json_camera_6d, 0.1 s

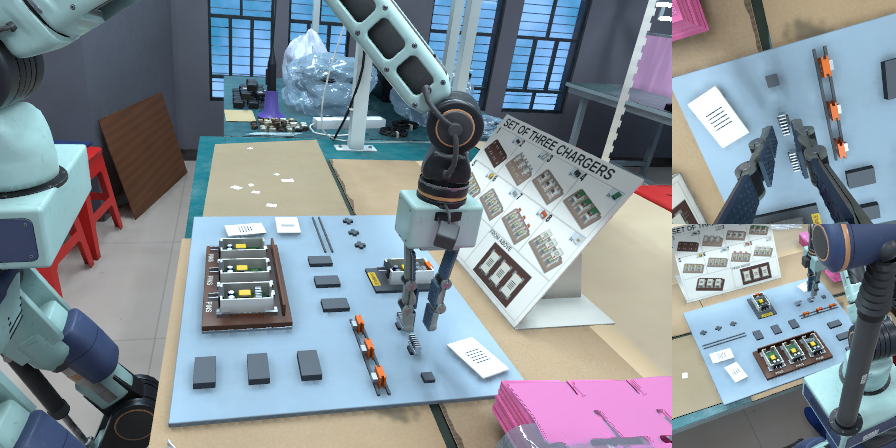R 120 130 742, -8 91 42, -98 1 -21, 21. Base. Camera 489, 8 -91 -41
{"arm": {"position": [0.120, 0.130, 0.742], "rotation": [0.193, 0.425, -0.884, -0.978, 0.012, -0.208], "gripper": 0.021}, "base": [0.000, 0.000, 0.000]}

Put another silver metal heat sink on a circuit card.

{"arm": {"position": [0.120, 0.135, 0.745], "rotation": [0.193, 0.424, -0.885, -0.978, 0.013, -0.207], "gripper": 0.021}, "base": [0.000, 0.000, 0.000]}
